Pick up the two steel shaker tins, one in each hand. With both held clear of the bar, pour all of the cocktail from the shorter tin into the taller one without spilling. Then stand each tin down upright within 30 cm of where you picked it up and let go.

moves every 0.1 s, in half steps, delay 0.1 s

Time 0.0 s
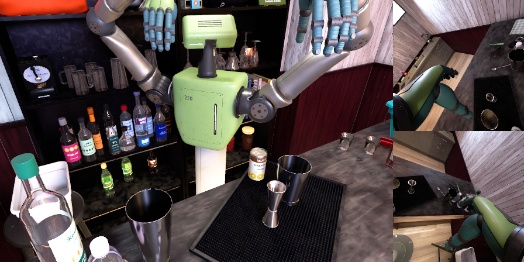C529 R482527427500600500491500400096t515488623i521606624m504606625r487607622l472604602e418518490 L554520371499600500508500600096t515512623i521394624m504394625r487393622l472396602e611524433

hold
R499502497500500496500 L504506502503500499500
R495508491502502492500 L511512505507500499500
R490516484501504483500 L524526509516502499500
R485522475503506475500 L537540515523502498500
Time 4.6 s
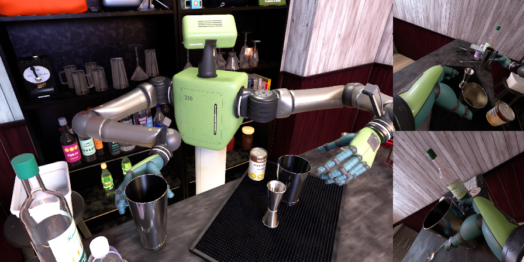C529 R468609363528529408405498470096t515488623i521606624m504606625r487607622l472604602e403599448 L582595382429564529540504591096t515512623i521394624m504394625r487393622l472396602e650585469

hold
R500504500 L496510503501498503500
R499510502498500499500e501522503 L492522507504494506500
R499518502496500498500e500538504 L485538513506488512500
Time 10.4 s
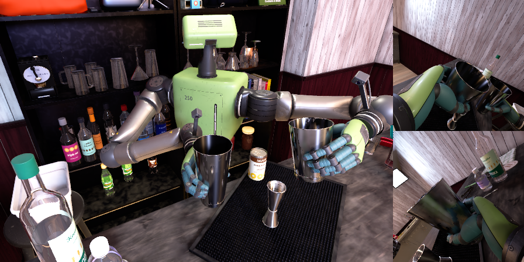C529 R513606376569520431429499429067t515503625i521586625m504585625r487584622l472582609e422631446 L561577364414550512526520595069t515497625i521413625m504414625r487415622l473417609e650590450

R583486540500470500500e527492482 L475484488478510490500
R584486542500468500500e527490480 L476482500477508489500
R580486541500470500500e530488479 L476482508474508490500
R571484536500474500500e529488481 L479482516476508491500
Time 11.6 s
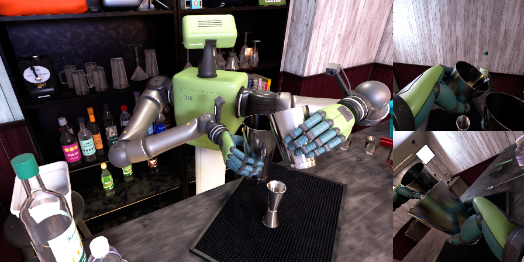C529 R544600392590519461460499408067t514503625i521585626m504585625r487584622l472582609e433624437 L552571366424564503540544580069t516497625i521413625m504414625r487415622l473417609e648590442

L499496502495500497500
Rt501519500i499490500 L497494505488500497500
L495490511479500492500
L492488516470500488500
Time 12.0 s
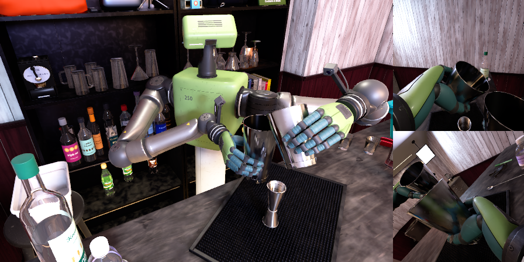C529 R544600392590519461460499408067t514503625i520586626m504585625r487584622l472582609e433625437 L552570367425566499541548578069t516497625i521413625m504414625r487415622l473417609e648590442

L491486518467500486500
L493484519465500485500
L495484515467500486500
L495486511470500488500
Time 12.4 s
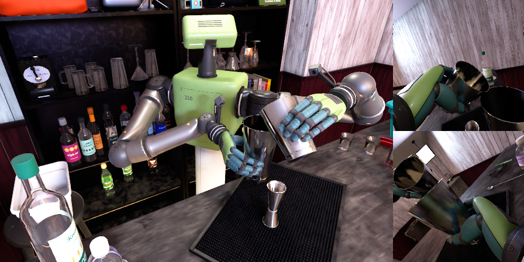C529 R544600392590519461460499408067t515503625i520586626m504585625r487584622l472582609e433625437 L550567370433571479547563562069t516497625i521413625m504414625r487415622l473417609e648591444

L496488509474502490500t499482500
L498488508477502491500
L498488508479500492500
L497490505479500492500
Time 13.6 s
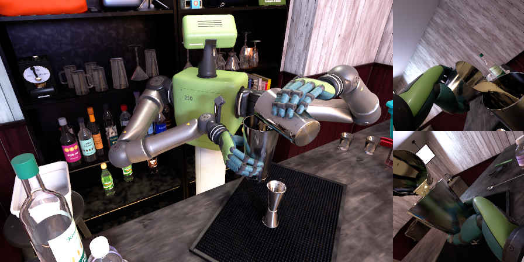C529 R544600392590519461460499408067t515503625i520586626m504585625r487584622l472582609e433625437 L549561373446565446561574528068t515497624i521414625m504414625r487415622l473417609e649592446

L497490507481500493500
L497490507479500492500
L496490509477500491500t500479500i500511500l500501500
L497490510477500491500
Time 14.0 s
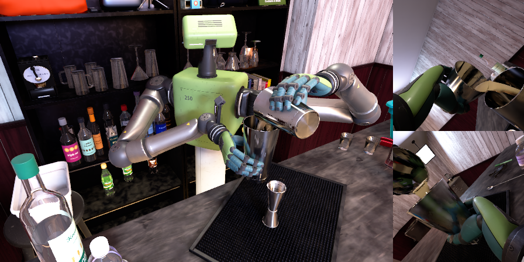C529 R544600392590519461460499408067t515503625i520586626m504585625r487584622l472582609e433625437 L549559374450559437565574518068t515497624i521414625m504414625r487415622l473418609e649592447

L496488513476500491500
L495488515474500490500
L496490513477500491500
L497492510483500494500e500508500
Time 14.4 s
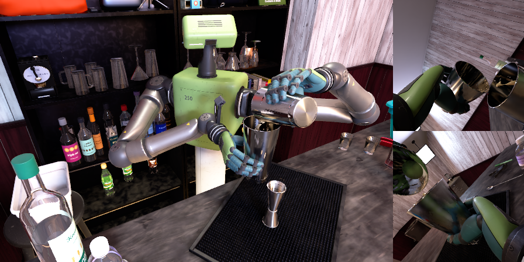C529 R544600392590519461460499408067t515503625i520586626m504585625r487584622l472582609e433625437 L548556376454550427570571505068t515497624i521414625m504414625r487415622l473419609e649593448

L497496505489500495500
hold
hold
hold
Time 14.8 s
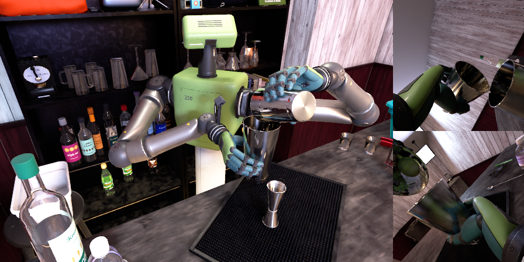C529 R544600392590519461460499408067t515503625i520586626m504585625r487584622l472582609e433625437 L548555377455547424572570500068t515497624i521414625m504414625r487415622l473419609e649594448

hold
hold
hold
hold
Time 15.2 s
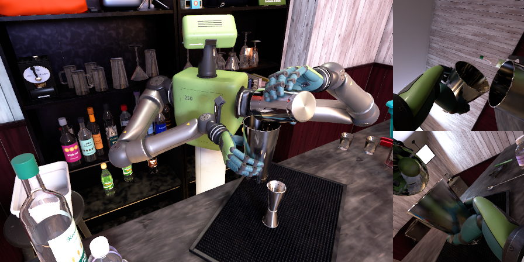C529 R544600392590519461460499408067t515503625i520586626m504585625r487584622l472582609e433625437 L548555377455547424572570500068t515497624i521414625m504414625r487415622l473419609e649594448

hold
hold
hold
L502502496507500503500
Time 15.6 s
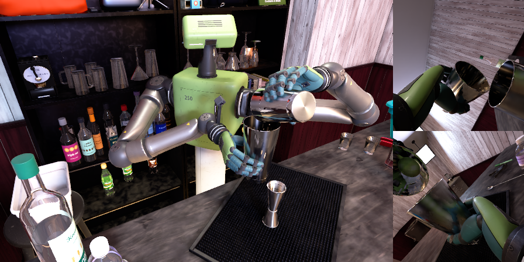C529 R544600392590519461460499408067t515503625i520586626m504585625r487584622l472582609e433625437 L548555377455547424572570500068t515497624i521414625m504414625r487415622l473419609e649594448

R499498502501500503500 L504506491516500508500
L504510487524502509500
R499498502 L505512485531500510500
R497500501 L506514483534500512500
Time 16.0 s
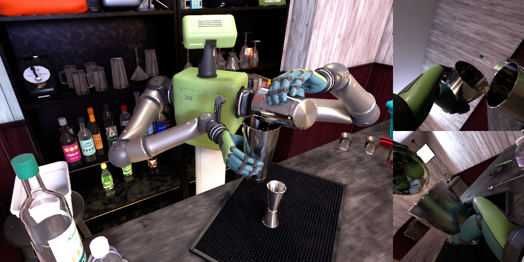C529 R544600392590520461460499408067t515503625i520586626m504585625r487584622l472582609e433624437 L548558375451556433567573512068t515497624i521414625m504414625r487415622l473419609e649593447

R496500500 L508516484535500515500
R490502497 L509520482535498515500
R486502493500504500500 L510522478533498514500
R480504491500508500500 L509524477532498513500
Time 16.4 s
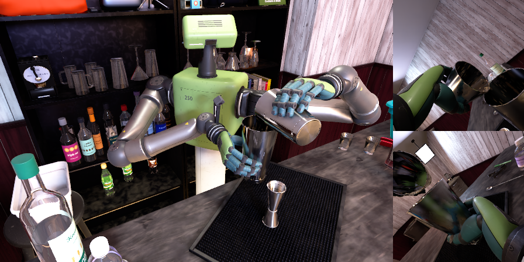C529 R542600391590521461460499408067t515503625i520586626m504585625r487584622l472582609e432624437 L550562372446565447560574530068t515497624i521414625m504414625r487415622l473419609e649592447

R475506488502508501500 L511524477534498512500
R468506484502510501500e481498507 L514526476534496512500
R464506483500512500500e480498508 L514526476532496513500
R458506480500516500500e481504511 L517526477531494515500
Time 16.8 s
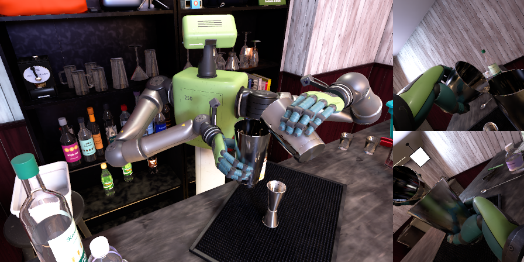C529 R536602388586521454453500412067t515503625i520586626m504585625r487584622l472582609e430625439 L552568367440571463552570549068t515497624i521414625m504414625r487415622l473419609e649591446

R451508477500518500500e481506513 L520526481532492516500
R446508474499518502500e478506514 L522522486532490513500
R439508471499522502500e477506516 L522522491531490515500
R435508469500524500500e477506516 L522520495531488515500
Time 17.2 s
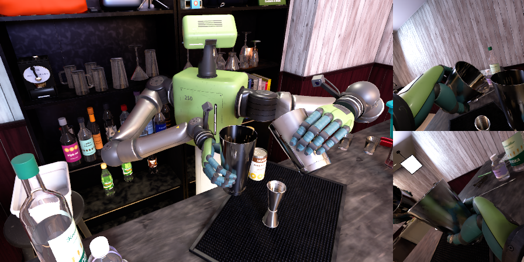C529 R525604382579521443442499419067t515503625i520586626m504585625r487584622l472582609e425626441 L556573364434571477541561568068t515497624i521414625m504414625r487415622l473419609e649591448

R433508468500524500500e480506515 L524520500530488516500
R435508469500524500500e480506515 L523518507530488516500
R435510469500524500500e482504514 L523520513530488516500
R435510469500524500500e483504512 L521522521529488518500
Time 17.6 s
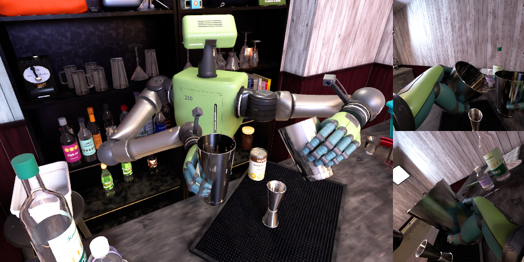C529 R510606375568521430428499430067t515503625i520586626m504585625r487584622l472582609e420628445 L561578365426566486527547584068t515497624i521414625m504414625r487415622l473419609e650590454

R437508470500524500500e486504511 L519522525527488517500
R439508471498524499500e489504510 L519522529527488517500
R439510469498522499500e489504510 L518526531528488520500
R443512471500522500500e491504509 L515530534527488522500
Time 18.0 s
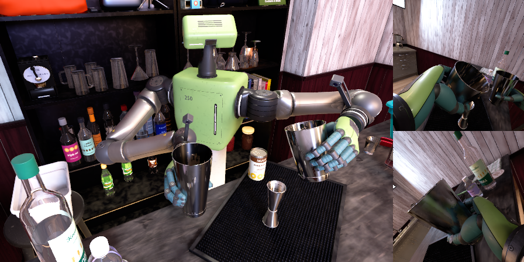C529 R496608368554521419417499444067t515503625i520586626m504585625r487584622l472582609e417628447 L565582370418557492513531594068t515497624i521414625m504414625r487415622l473419609e650589464

R444514473500522500500e492504507 L514536536527488522500
R446516474500520500500e492504507 L511542536527490522500
R446518474500520500500e495510511 L511552538525492521500
R448522475500518500500e506530516 L508566539522492519500
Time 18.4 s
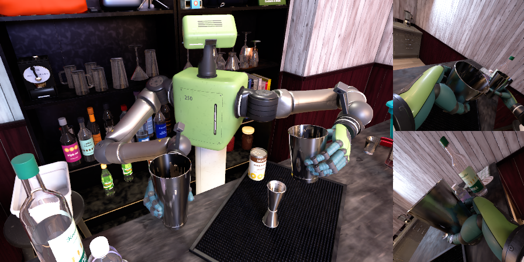C529 R483612361541521411409498458067t515503625i520586626m504585625r487584622l472582609e415629449 L567591378410543496501512599068t515497624i521414625m504414625r487415622l473419609e649590477

R451526477500518500500e509536518 L505580540517492515500
R459526483500514500500 L502580534510496507500t502479499m500507499
R472524489500508500500 L497574525504498502500
R482520491500506500500 L496564518
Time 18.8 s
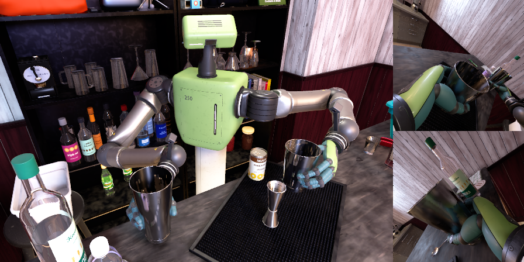C529 R473617357531520407405498468067t515503625i520586626m504585625r487584622l472582609e416635453 L568607386406535495496502600068t515497624i521414625m504414625r487415622l473419609e646596490

R489518495e506520510 L497554512
R495514497e509526513 L497544507
R496510500e510522511 L497534505
R497504501 L498522504
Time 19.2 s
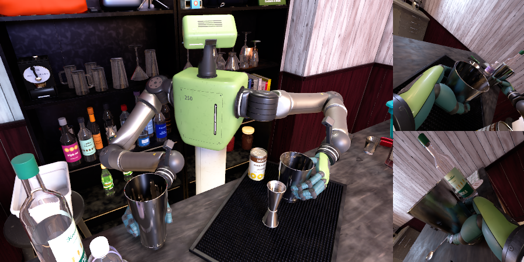C529 R470621356529521407405498470067t515503625i520586626m504585625r487584622l472582609e417639455 L567618388406535495495502600068t516497624i521414625m504414625r487415622l473419609e644602493

R498502499 L499514502
hold
L500502500t499479499
hold
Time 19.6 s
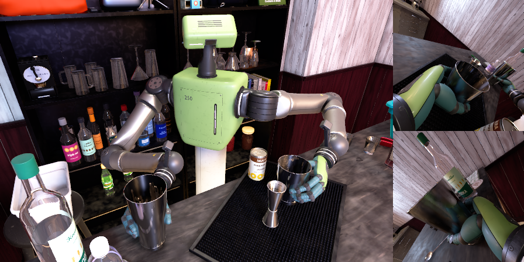C529 R470622355529520407405498470067t515503625i520586626m504585625r487584622l472582609e417641456 L566621389407535495495502600068t516497624i521414625m504414625r488415622l473419609e644603494

hold
L500500500
hold
L500500500
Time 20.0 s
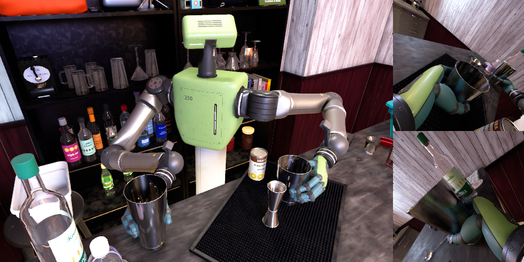C529 R470622356529520407405498470067t515503625i520586626m504585625r487584622l472582609e417641456 L566621389407535495495502600068t516497624i521414625m504414625r488415622l473419609e644603493

hold
R500502500t500511501i501494500m500496500r500498500 Lt500487500i499507500m500504500r500502500
R502504501t500502500i500499500m500499500r500499500 L500502500t500498500i500501500m500501500r500501500
Rt500499500i500501500m500501500r500501500l500501500 L500504500500498500500t500501500i500499500m500499500r500499500l500499500
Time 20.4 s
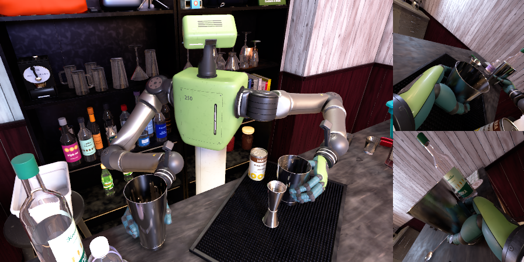C529 R470622356529520407405498470068t515502625i521586626m504585626r487584622l472582609e417641456 L566621389407535495495502600068t515497624i521414625m504414625r488415622l473419609e644603493

Rt500499500i499502500m500502500r500502500l500502500 Lt500501500i500498500m500498500r500498500l500498500
Rt499499500i500502500m500502500r500503500l500503500 L501502498502498501500t500501500i500498500m500498500r500497500l500497500
R500502500t499498500i500503500m500503500r500503500l500503500 Lt500502500i500497500m500497500r500497500l500497500
Rt500493500i500509500m500510500r500510500l500510498 Lt500506500i500492500m500491500r500490500l500491499
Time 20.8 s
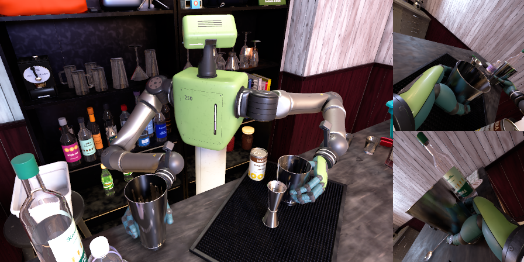C529 R470622356529521407405498470073t515500624i520588626m504587626r487587622l472585609e417641456 L567621388407535494494501600073t516500624i521411625m504412625r488413622l473416609e644602494

Rt500489499i500513500m500516500r500513500l500517495 Lt499510500i500487500m500487500r500485500l500483495
R499500502t500491498i500511499m500516499r500514500l500517493 L502498501t499511499i500486499m500484500r500486500l500483493
R497500507499500497500i501508498m500510499r500509500 L506494501l500490495
R495498515r500507499l500504498 L511488501r500494500l499495497
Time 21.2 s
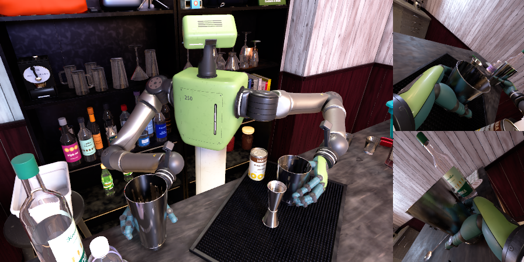C529 R470622356529520407405499470096t515489623i520601626m504604625r487602622l472602603e417641456 L567621389407535494494501600096t515511623i521396625m504397625r487397622l473400604e644602494

R492496527500502500500t500499500 L517480501498500499500
R488492539t501499500i500505498 L526470501500502496500
R486484549502500501500e474498521 L535458501501506494500
R484476557504500500500e470492521 L542446500501510489500
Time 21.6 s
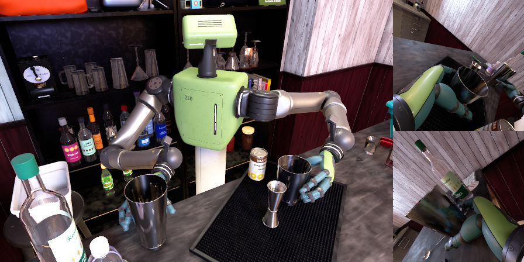C529 R468621363529520406404499471096t515488623i521601626m504606625r487607621l472604602e415642459 L572616389407537495495501600096t515513623i521394624m504393625r487393622l472399604e643602496

R481468562506500501500e471488519 L546432502499514484500
R482462560505500503500e473486516 L546426502499518479500
R482458556505500503500e476484508 L542422500500520476500
R486460549507500503500e480482504 L538426498499520475500
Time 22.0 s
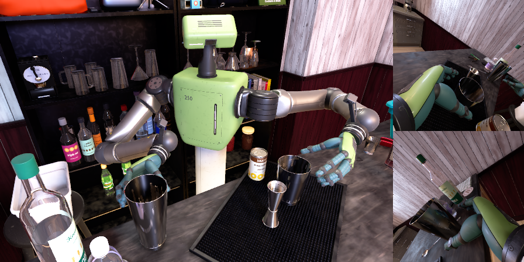C529 R464613376528524407404499470096t516488623i521601626m504606625r487607621l472604602e409640463 L582601390413549505507502600096t515513623i521394624m504393625r487393622l472399604e645598493

R486462542507500503500e485480499 L534432498496520476500
R491468533506500501500e488482497 L527444500496516480500
R494478522504500500500 L516462499499512488500
R495486511 L507478499499508493500
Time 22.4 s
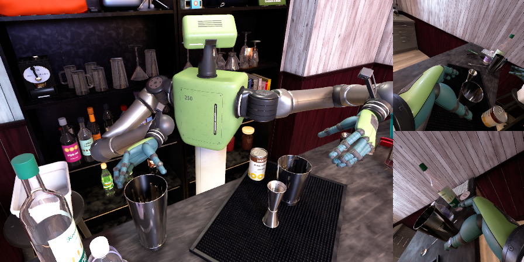C529 R462606385528529409404500470096t516488623i521601626m504606625r487607621l472604602e405636463 L589588390424563514520501598096t515513623i521394624m504393625r487393622l472399604e648591484

hold
hold
hold
hold
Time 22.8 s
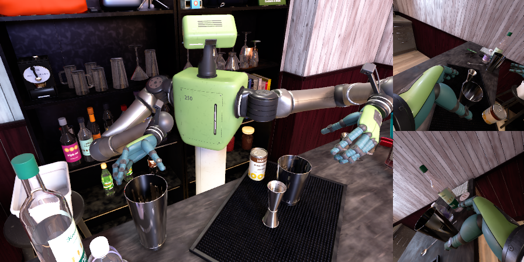C529 R461605385528530409404499470096t516488623i521601626m504606625r487607621l472604602e405635463 L590586390426565516522501597096t515513623i521394624m504393625r487393622l472399604e648590482

L502500501
hold
L500500500
hold
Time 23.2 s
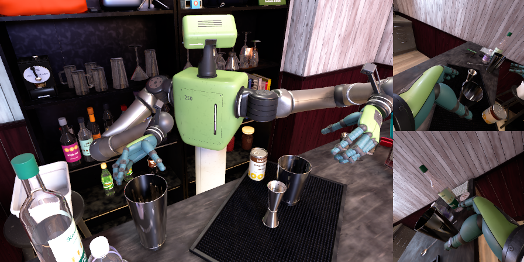C529 R461605385528530409404499470096t516488623i521601626m504606625r487607621l472604602e405635463 L590586390426565516522501598096t515513623i521394624m504393625r487393622l472399604e648590482

hold
hold
hold
hold
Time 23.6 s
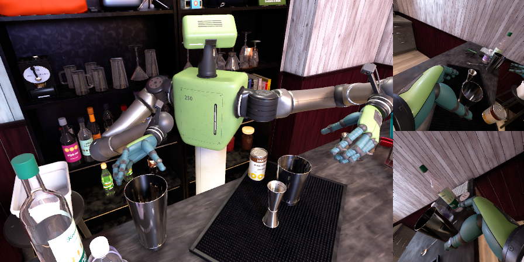C529 R461605385528530409404500470096t516488623i521601626m504606625r487607621l472604602e405635463 L590586390426565516522501598096t515513623i521394624m504393625r487393622l472399604e648590482

hold
hold
hold
hold
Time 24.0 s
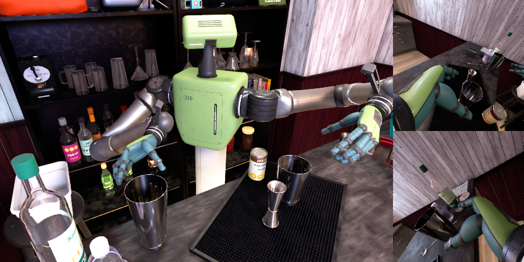C529 R461605385528530409404500470096t516488623i521601626m504606625r487607621l472604602e405635463 L590586390426565516522501598096t515513623i521394624m504393625r487393622l472399604e648590482

hold
hold
hold
hold
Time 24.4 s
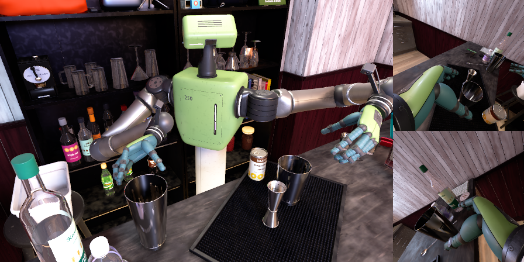C529 R461605385528530409404500470096t516488623i521601626m504606625r487607621l472604602e405635463 L590586390426565516522501598096t515513623i521394624m504393625r487393622l472399604e648590482

hold
hold
hold
hold
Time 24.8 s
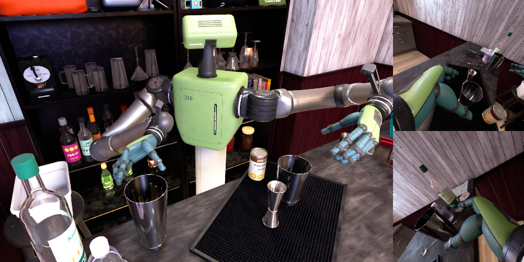C529 R461605385528530409404500470096t516488623i521601626m504606625r487607621l472604602e405635463 L590586390426565516522501598096t515513623i521394624m504393625r487393622l472399604e648590482

hold
hold
hold
hold
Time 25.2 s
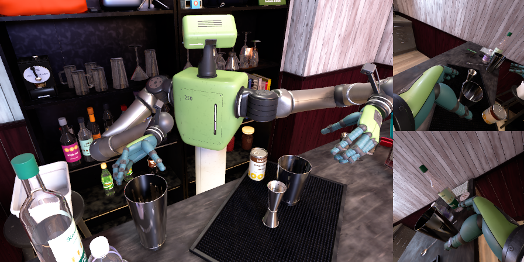C529 R461605385528530409404500470096t516488623i521601626m504606625r487607621l472604602e405635463 L590586390426565516522501598096t515513623i521394624m504393625r487393622l472399604e648590482

hold
hold
hold
hold
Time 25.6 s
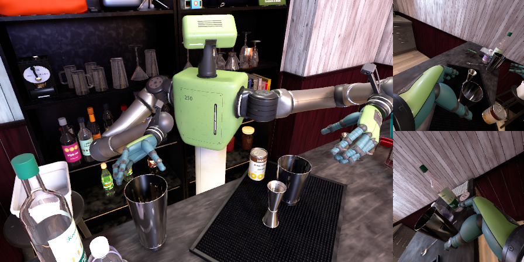C529 R461605385528530409404500470096t516488623i521602626m504606625r487607621l472604602e405635463 L590586390426565516522501598096t515513623i521394624m504393625r487393622l472399604e648590482

hold
hold
hold
hold
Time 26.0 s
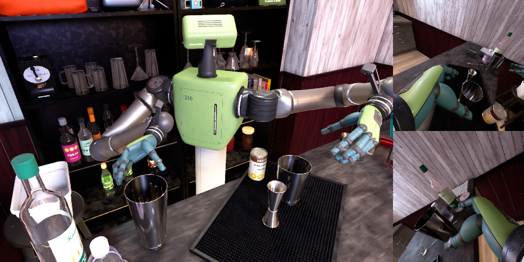C529 R461605385528530409404500470096t516488623i521602625m504606625r487607621l472604602e405635463 L590586390426565516522501598096t515513623i521394624m504393625r487393622l472399604e648590482

hold
hold
hold
hold
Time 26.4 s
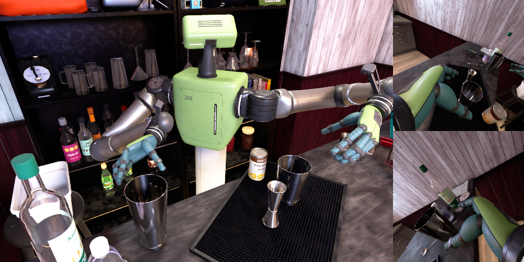C529 R461605385528530409404500470096t516488623i521602625m504606625r487607621l472604602e405635463 L590586390426565516522501598096t515513623i521394624m504393625r487393622l472399604e648590482

done
